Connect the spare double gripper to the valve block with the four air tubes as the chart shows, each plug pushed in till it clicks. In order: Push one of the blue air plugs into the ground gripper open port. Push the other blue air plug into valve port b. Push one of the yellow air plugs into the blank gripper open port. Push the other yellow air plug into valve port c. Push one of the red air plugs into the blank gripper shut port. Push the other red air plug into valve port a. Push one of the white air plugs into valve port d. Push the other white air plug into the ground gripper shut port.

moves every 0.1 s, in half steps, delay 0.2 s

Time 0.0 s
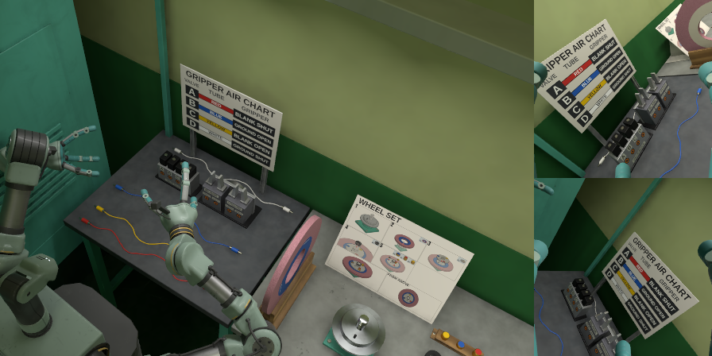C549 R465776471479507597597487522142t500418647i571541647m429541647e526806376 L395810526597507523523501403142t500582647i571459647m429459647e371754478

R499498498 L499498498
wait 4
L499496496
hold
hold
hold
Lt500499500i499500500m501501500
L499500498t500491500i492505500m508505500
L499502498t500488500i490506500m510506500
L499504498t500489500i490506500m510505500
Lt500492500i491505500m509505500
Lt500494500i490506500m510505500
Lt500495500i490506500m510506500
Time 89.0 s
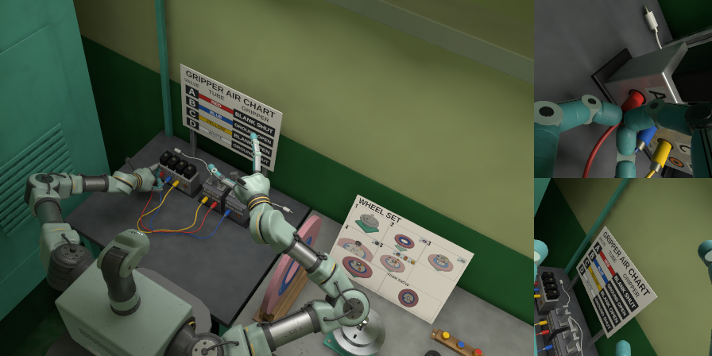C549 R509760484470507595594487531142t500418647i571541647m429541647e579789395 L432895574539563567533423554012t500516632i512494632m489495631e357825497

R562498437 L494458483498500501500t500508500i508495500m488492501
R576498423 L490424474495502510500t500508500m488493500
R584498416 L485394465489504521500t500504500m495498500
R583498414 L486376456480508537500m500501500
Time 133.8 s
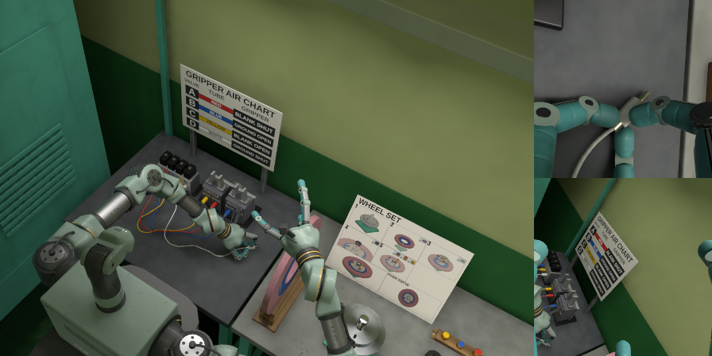C549 R539760447471507595595487530142t500418647i571541647m429541647e572799339 L524906506561579509578438511010t500513631i511494632m487494633e438809502

Lt500498500i494502496m507503495
L497492499i493503496m508503495
L497476499t500497500i493503495m509503494
L490456502502492499500
L476436505503476497500
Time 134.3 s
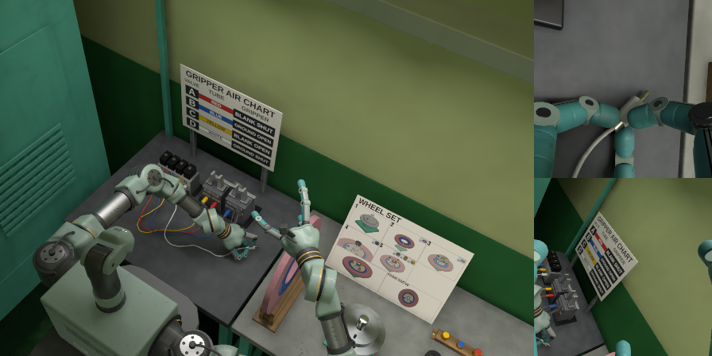C549 R539760447471507595595487530142t500418647i571541647m429541647e572799339 L524905506561579509578438511010t500513631i511494632m488494632e438808502

L460436508505460492500t500497498i492503495m508503495e433502533
L448446515507446489500e425530534
L443464519508438486500e434550524
Re503502501 L444474521510436486500t500498499e458550513
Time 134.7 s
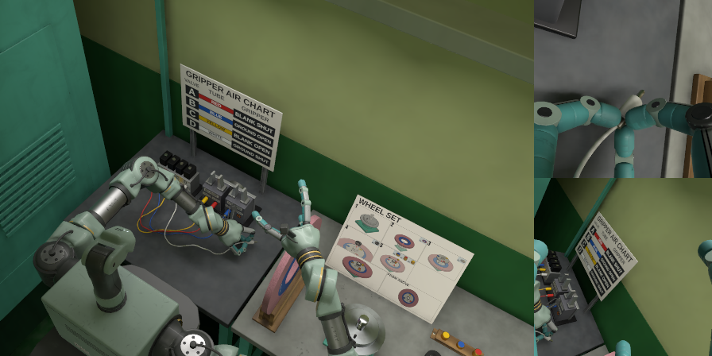C549 R539760447471507595595487530142t500418647i571541647m429541647e572799339 L519896508561577521573436523007t500511630i511496632m489495632e429806507

L444482521512434485500t500499500i492502495
L446488520512434485500
L448494521510436486500
L455498529510440486500
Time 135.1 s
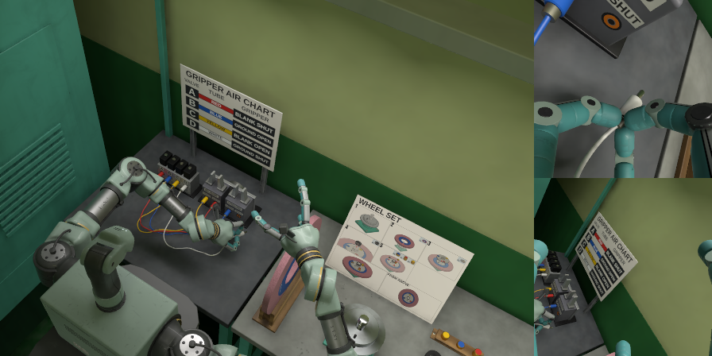C549 R539760447471507595595487530142t500418647i571541647m429541647e572799338 L510893512554571546556429543007t500510630i511496632m489495632e423814508

L468506533508450488500i491501495
L483514534506464493500m509503494
L495514527503480497500
L500510517
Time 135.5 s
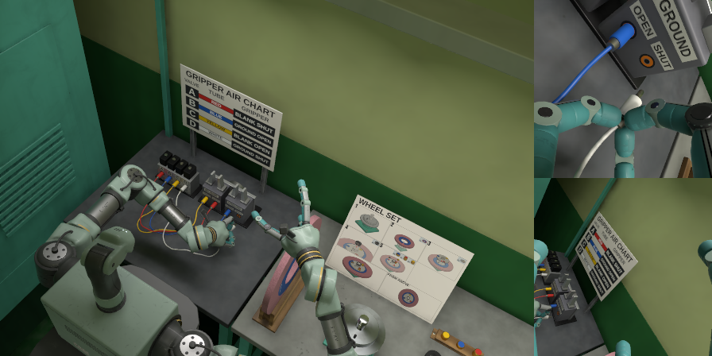C549 R539760447471507595595487530142t500418647i571541647m429541647e572799339 L504894518542565563536424554007t500510630i511496632m489495632e423822507

hold
hold
hold
L503496509505496496500
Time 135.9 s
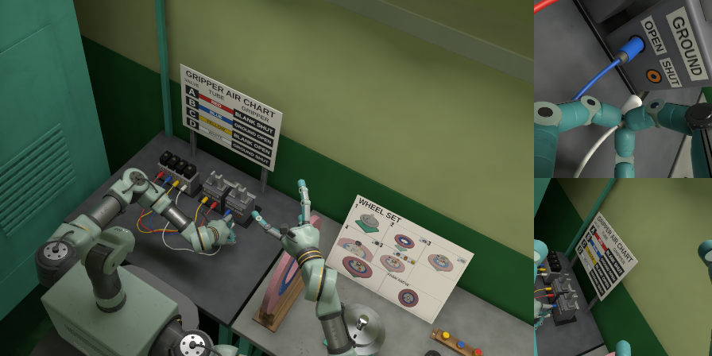C549 R539760447471507595595487530142t500418647i571541647m429541647e572799339 L504895520540565565534424555007t500510630i511496632m489495632e424823506

L510494520509492495500t500500501
L512494526509492495500
L511494524t500498499i492503495m509503495
L510496520t500497499
L508496516
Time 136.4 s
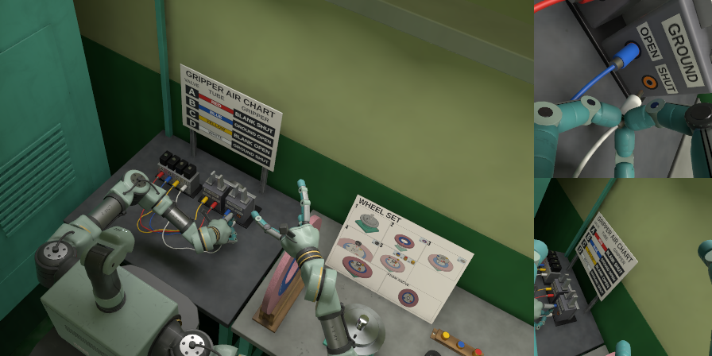C549 R539760447471507595595487530142t500418647i571541647m429541647e572799339 L506895523539561569531421553007t500511631i511496632m489495632e426824505

L506496515i491503495
L505494513m509504494
hold
Lm508504495
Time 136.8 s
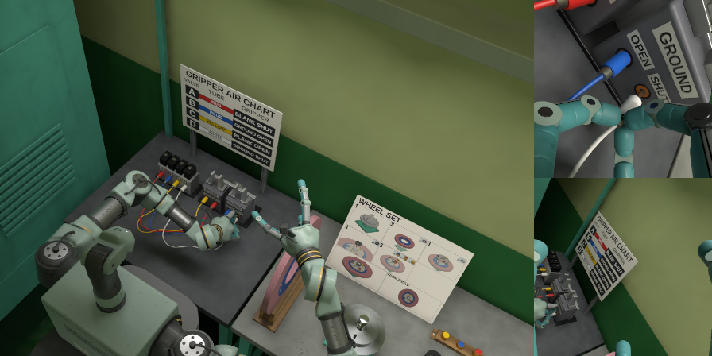C549 R539760447471507595595487530142t500418647i571541647m429541647e572799339 L507895526539561569530421553006t500510630i511496633m489495633e426824505

L500496504t500497499m509505494
hold
Li490504494
hold
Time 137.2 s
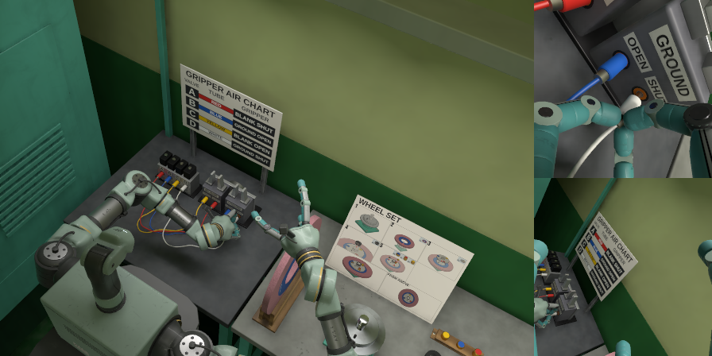C549 R539760447471507595595487530142t500418647i571541647m429541647e572799339 L508895526539561569530421553006t500509630i511496633m489494633e426824505

L500496506t500497498i489504493m510506493
L504496511m511506493
L508494516i489505493
L510492520
L510492520t500498500m511505493
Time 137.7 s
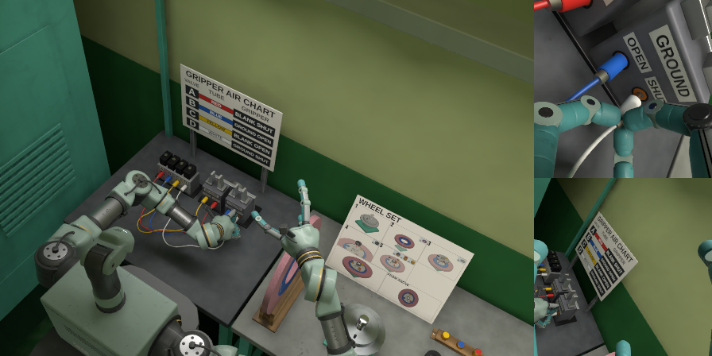C549 R539760447471507595595487530142t500418647i571541647m429541647e572799339 L508895527539561569530421553005t500508629i511496633m489495633e427824505

L508490522t500498500
L509490524i488504493
L509492524
L506494515
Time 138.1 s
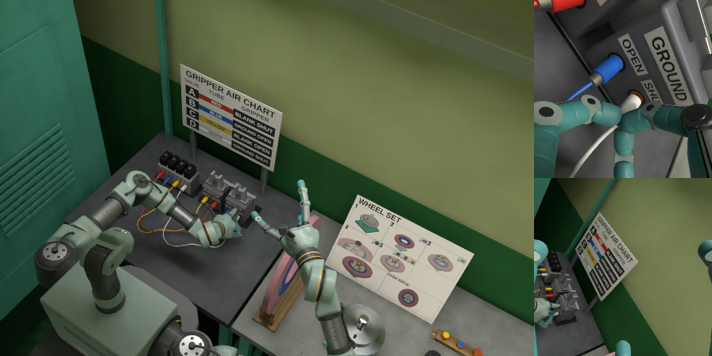C549 R539759447471507595595487530142t500418647i571541647m429541647e572799339 L509894528539561569531421553004t500506629i511496633m489494633e427823505

L498494507
L496496500
L491498493
L490498491
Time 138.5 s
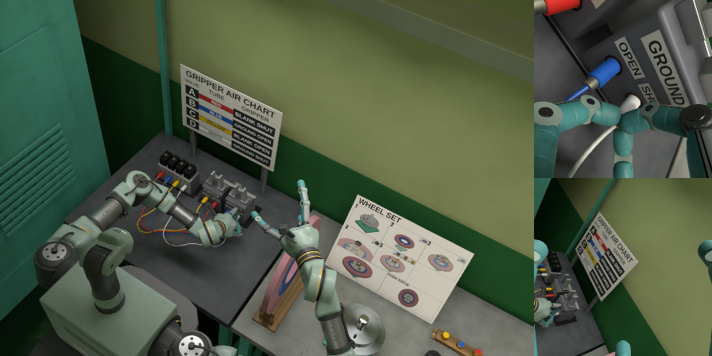C549 R539760447471507595595487530142t500418647i571541647m429541647e572799339 L509894529539561569531421553004t500506629i511496633m489494633e427824505

L490498491t500498499m512506492
Li487504492
hold
hold
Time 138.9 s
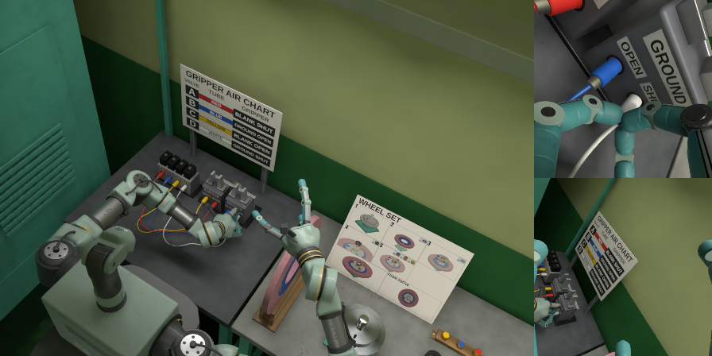C549 R539760448471507595595487530142t500418647i571541647m429541647e572799339 L509895528539561569530420553004t500507630i511497634m489496634e427824505

Lt500497498m513505491
Li488504491
L495496491t500501500i493501494m508502494
L492496490t500509502i502496497m499497496
L491494488t500514503i508492499m493493498
